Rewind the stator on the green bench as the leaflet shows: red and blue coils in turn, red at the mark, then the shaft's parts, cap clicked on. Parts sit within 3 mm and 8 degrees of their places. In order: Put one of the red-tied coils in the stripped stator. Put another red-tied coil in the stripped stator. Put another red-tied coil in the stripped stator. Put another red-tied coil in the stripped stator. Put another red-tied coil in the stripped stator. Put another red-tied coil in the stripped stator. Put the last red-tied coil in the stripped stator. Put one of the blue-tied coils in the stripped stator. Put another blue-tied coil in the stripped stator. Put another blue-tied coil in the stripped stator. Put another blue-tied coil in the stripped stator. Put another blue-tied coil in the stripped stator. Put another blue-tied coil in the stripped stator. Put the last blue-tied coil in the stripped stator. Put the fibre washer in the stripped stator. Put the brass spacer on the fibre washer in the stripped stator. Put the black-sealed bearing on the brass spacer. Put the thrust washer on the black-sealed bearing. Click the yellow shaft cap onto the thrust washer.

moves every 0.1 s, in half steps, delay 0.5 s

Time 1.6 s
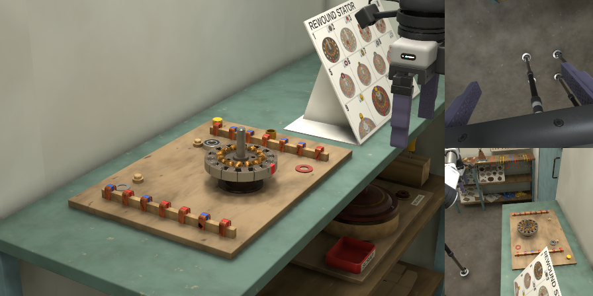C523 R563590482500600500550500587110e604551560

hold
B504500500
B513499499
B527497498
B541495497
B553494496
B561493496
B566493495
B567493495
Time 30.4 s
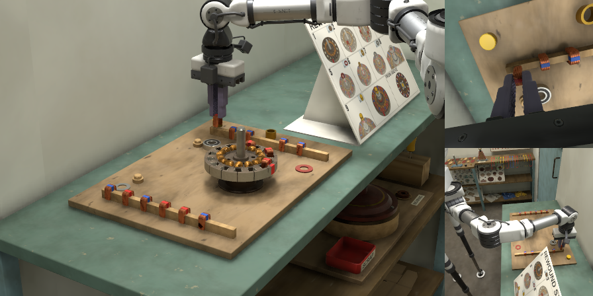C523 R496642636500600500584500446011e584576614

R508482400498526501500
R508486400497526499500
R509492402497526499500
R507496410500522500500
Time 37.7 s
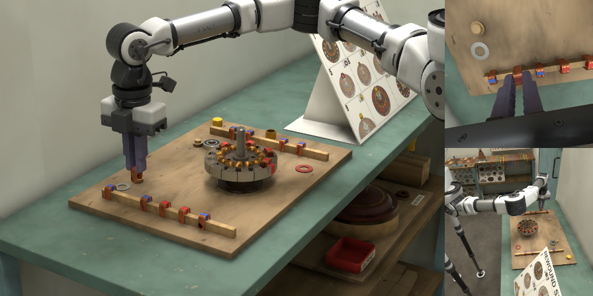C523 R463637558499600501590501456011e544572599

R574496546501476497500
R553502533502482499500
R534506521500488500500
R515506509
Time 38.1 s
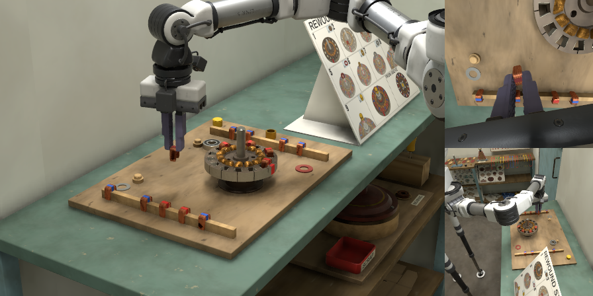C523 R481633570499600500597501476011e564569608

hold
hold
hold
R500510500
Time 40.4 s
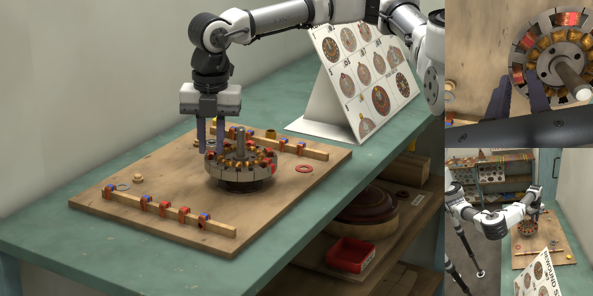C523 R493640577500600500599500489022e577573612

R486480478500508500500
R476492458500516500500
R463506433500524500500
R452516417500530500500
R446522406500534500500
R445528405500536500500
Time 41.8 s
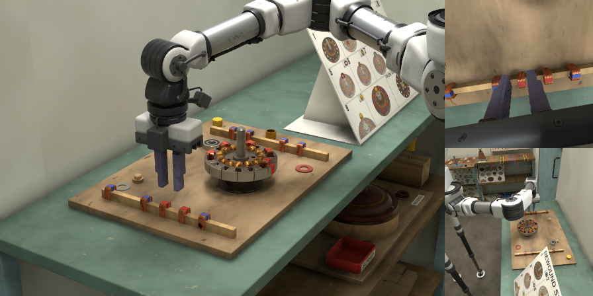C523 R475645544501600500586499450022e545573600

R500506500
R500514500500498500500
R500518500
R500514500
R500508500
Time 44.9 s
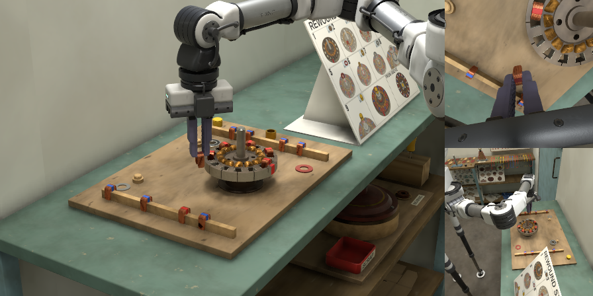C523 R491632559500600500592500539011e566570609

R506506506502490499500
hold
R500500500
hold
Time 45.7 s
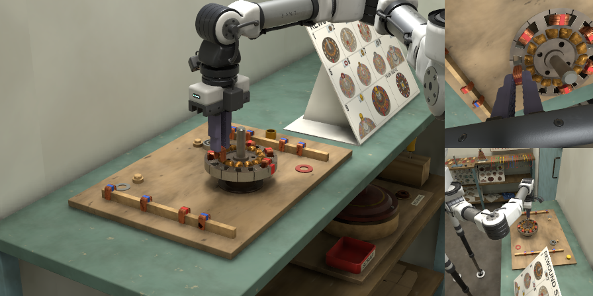C523 R498633565500600501570500571011e575573612

R498526501
R500522500
R500518500
hold
hold
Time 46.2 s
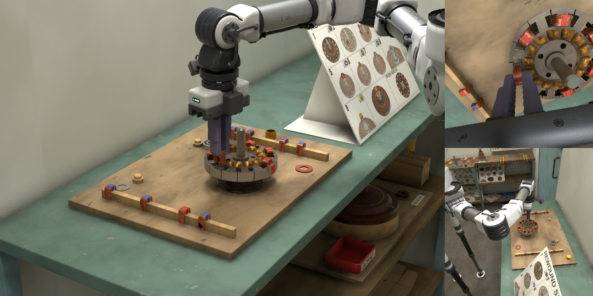C523 R498636565500600500570500571011e575574612

R500500500
hold
hold
R500500500498500501511
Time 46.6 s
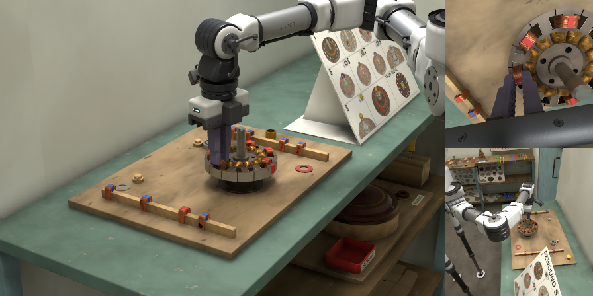C523 R498640565500600501570500571011e575576613

hold
hold
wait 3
R497476495500506500500
R495454489500514500500e490482495
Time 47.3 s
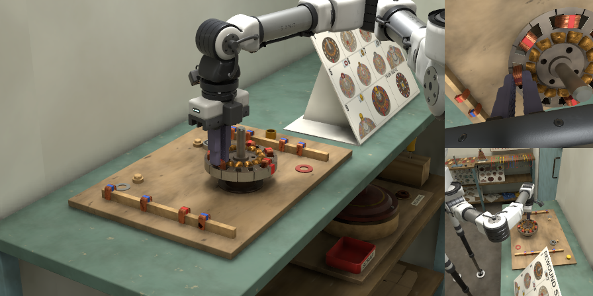C523 R498640565500600500570500571022e575576613

R489452479500528500500
R485468469500542500500
R478486462500554500500
R477498456500560500500
R475510452500564500500
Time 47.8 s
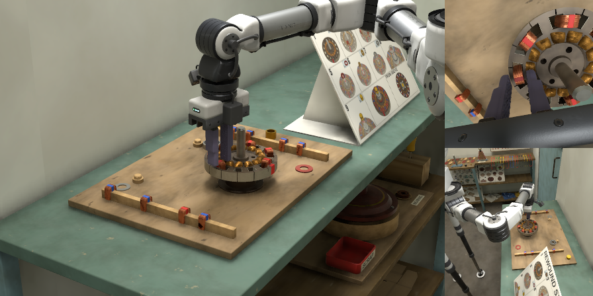C523 R497637565499600500572500569022e574574612

R475520452500564500500
R475528452500564500500
R476532454500564500500
R476534454500564500500
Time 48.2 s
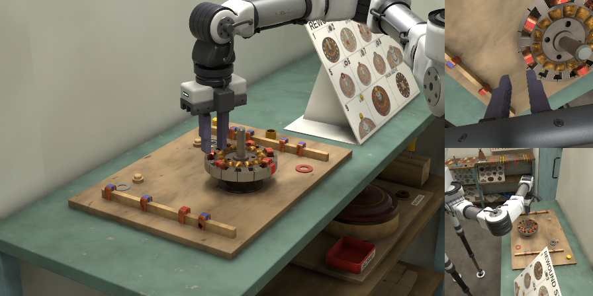C523 R494631558500600500590500544022e567571610

R476536454498564501500
R478536457499558503500
R481534462501550502500
R486528474500536500500
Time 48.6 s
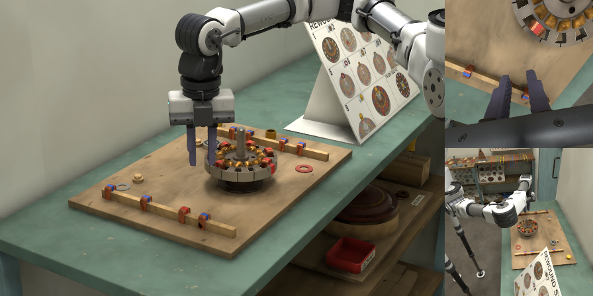C523 R489636549500600500600500501022e557570606

R491520482498524501500
R496512493
hold
R500500500500500500500
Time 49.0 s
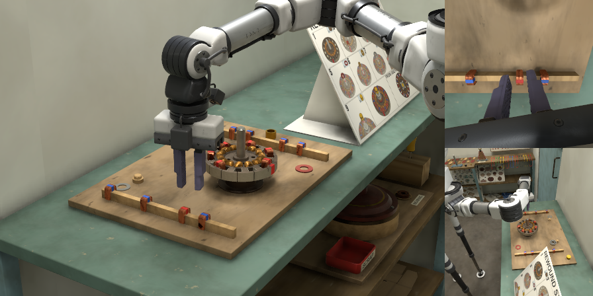C523 R484643540500600500592500460022e548571602

hold
hold
R500508500
R500514500500498500500
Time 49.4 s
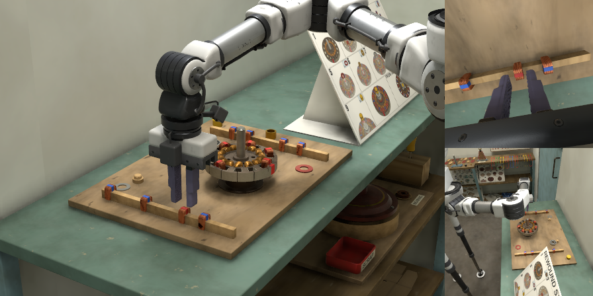C523 R483646537500600500585500447022e546573600

R500518500
R500514500
hold
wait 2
R500500500500500500478
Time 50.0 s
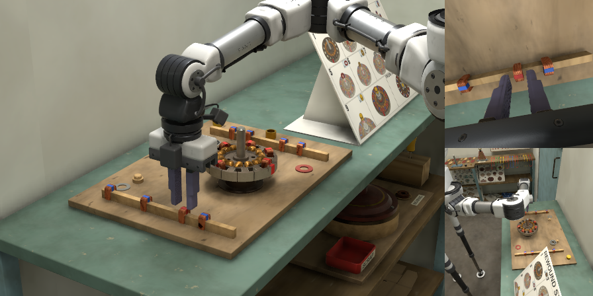C523 R483648537500600500585500448022e546574600

hold
hold
hold
hold
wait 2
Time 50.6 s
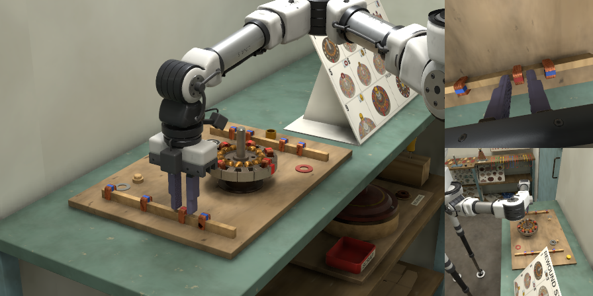C523 R483649537500600500585500448022e545574601

hold
R500482500
R503464501
R509452506500506500500
R516454514500514500500
R529458527500528500500
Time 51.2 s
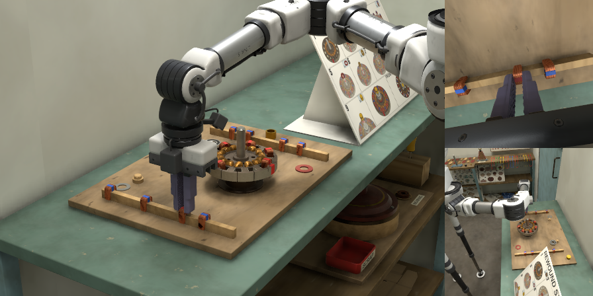C523 R483649537500600500585500448011e545574601

R542462540500542500500
R555466550500554500500
R562472558500560500500
R566478560499562498500
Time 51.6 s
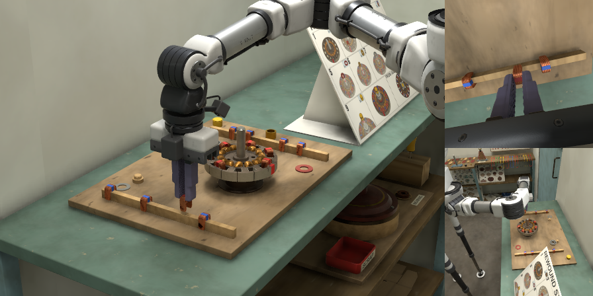C523 R484641538500600500583500444011e548570601

R566484560499562498500
R560490554502558499500
R551494548502550499500
R537500533500536500500
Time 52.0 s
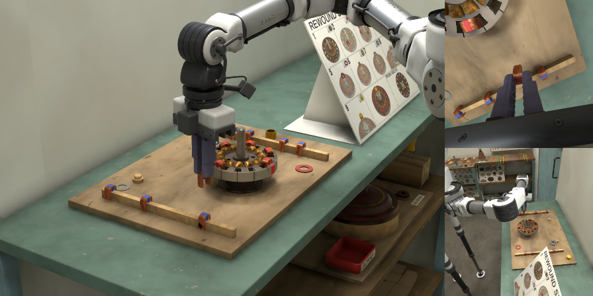C523 R494635547499600500559500419011e563564607

R524506520499524498500
R511506510
hold
hold
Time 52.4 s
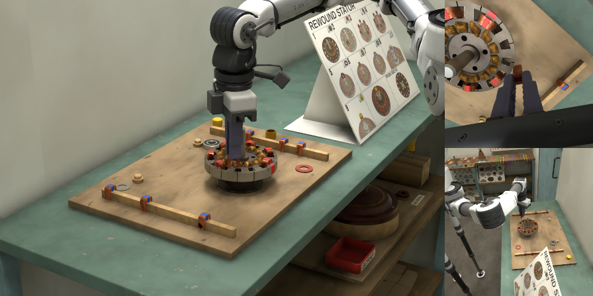C523 R507632558500600500523500403011e580559610

hold
R498510501e500510504
R498522501e499514506
R498528501e493518504
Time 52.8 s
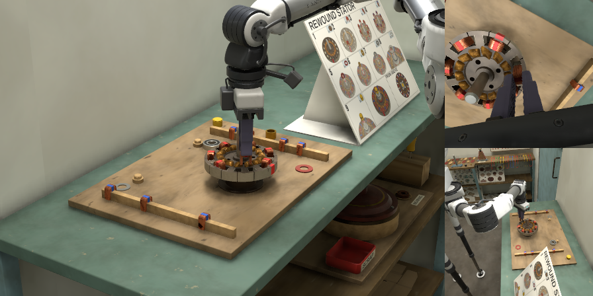C523 R510633561500600500512500401011e585559610

R498524501501500502500
R500520500
R500518500
R500512500
hold
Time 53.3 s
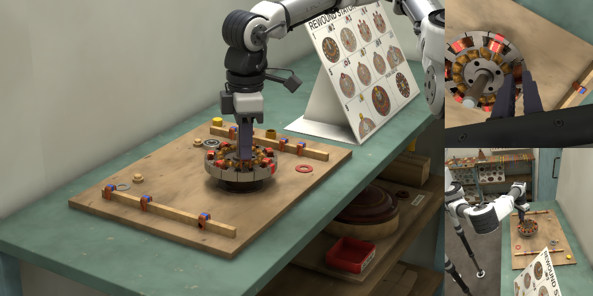C523 R510636561500600500512500401011e584561611

hold
R500500500500500500511
hold
hold
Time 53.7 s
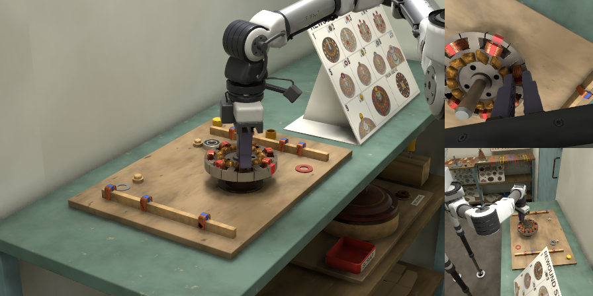C523 R510640561500600500512500401011e583563611

hold
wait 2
R496476493500494500500
R489454483500486500500
R480454465500472500500
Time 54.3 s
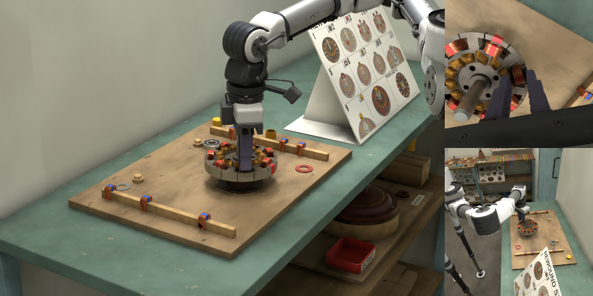C523 R510640561500600500512500401022e583563611

R472476452500460500500
R463502438500448500500
R458518429499440498500
R456530426500436500500
R456538426500436500500
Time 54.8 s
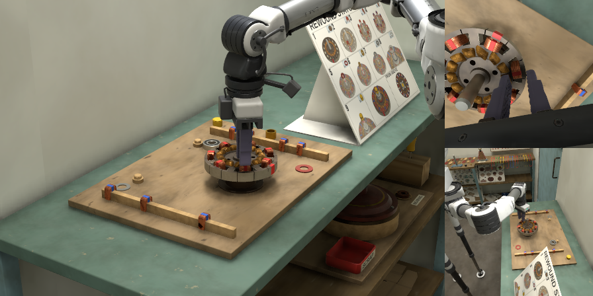C523 R508634559500600500519500402022e581560610

R462542432500442500500
R466542441500450500500
R473538458500466500500
R483532473500478500500
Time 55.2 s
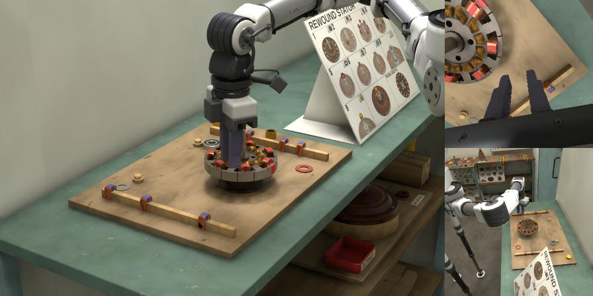C523 R501635547500600500553500415022e564564607

R494520487
hold
R500500500
hold
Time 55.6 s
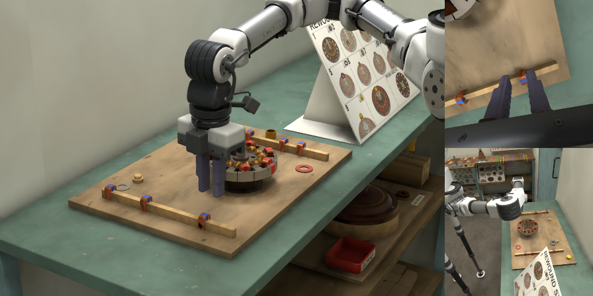C523 R493643534500600500581500442022e549569602

hold
R500508500500498500500
R500516500
R500518500
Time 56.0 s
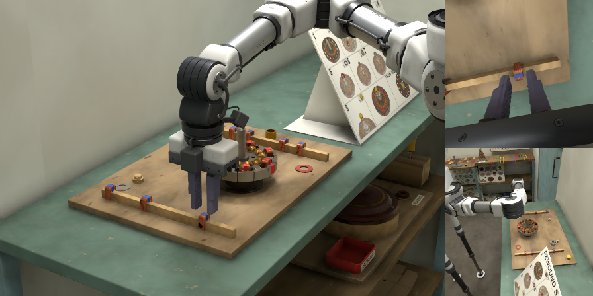C523 R492646531500600500585500447022e547571601

R500514500
hold
hold
hold
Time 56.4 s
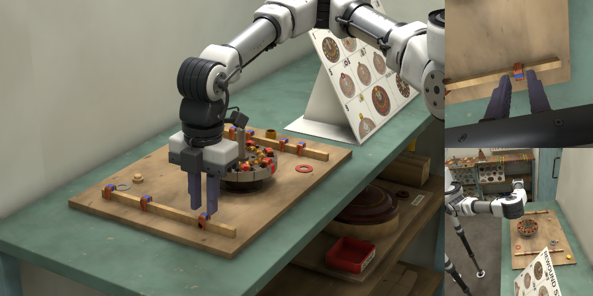C523 R492648531500600500585500448022e547571601

R500500500500500500478
hold
hold
hold
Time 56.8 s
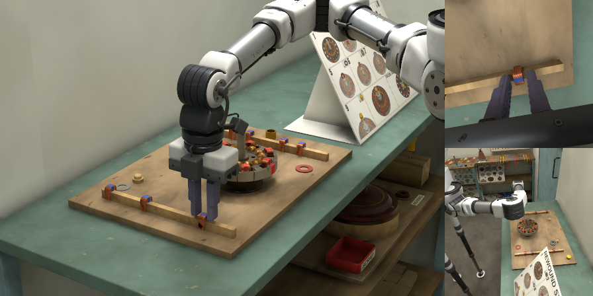C523 R492650531500600500585500448022e547572601

hold
hold
hold
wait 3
R500482500
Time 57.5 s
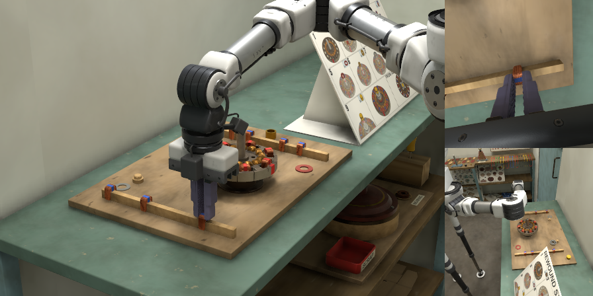C523 R492650531500600500585500448011e547572601

R501462502
R507450507500502500500
R513450518500506500500
R527452535500514500500
R539456551500522500500
R550462568500528500500
R557468575500530500500
R559476579500532500500
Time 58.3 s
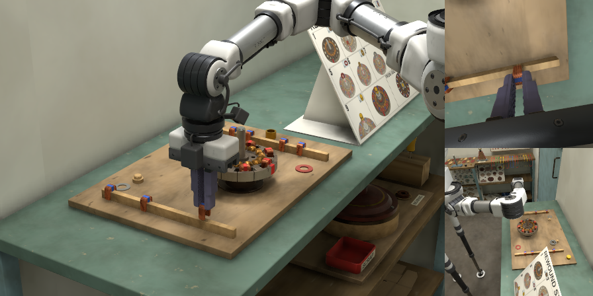C523 R493642532500600500585500447011e550568602

R559484579500532500500e606494523
R553494573500530500500e596504518
R547504563499524498500
R535510544501518497500
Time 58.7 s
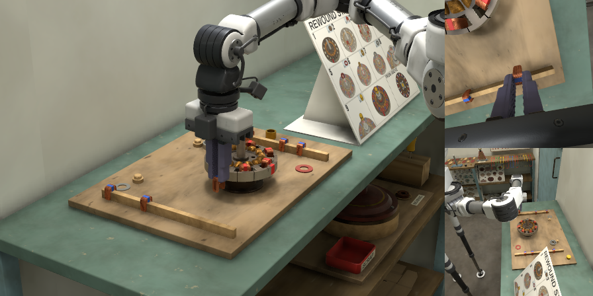C523 R501634543500600500575500434011e567563608

R521512527502512499500
R509508514
hold
R500500500
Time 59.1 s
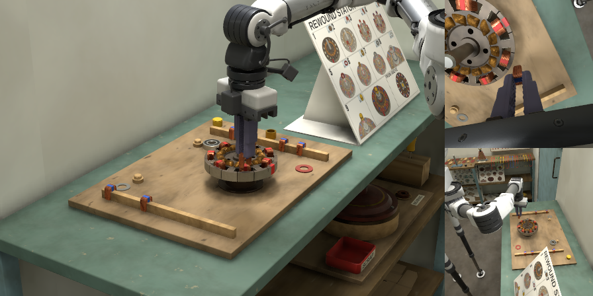C523 R512631558499600500560500420011e587563612

hold
hold
hold
R498510501
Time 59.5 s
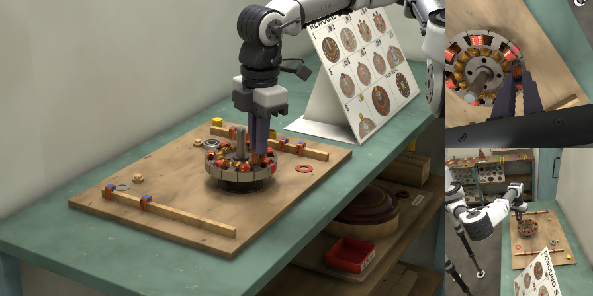C523 R516633563500600500554500416011e592563612

R498520501
R498526501500502500500
R498524501
R500522500
R500518500
hold
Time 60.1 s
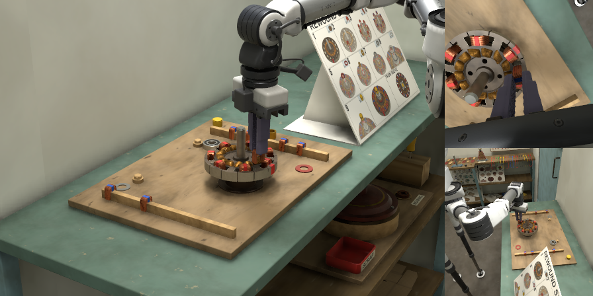C523 R516634563500600500554500416011e591564612

hold
R500500500
hold
hold
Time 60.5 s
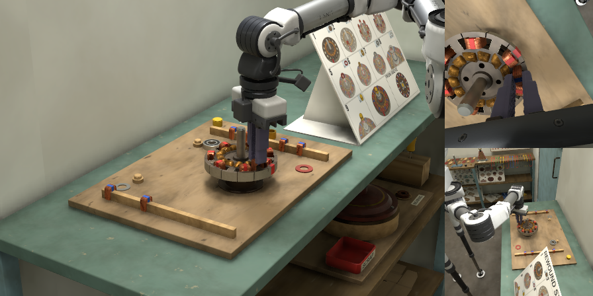C523 R515639563500600500553500415011e590566613

R500500500500500500511
hold
hold
hold
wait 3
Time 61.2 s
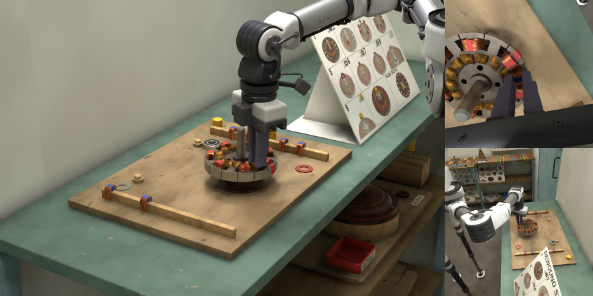C523 R515640563500600500553500415011e590566613

hold
R497488499
R492478498500498500500
R474476493500492500500
R453484485500488500500
R426494476499482498500
R405504470499476498500
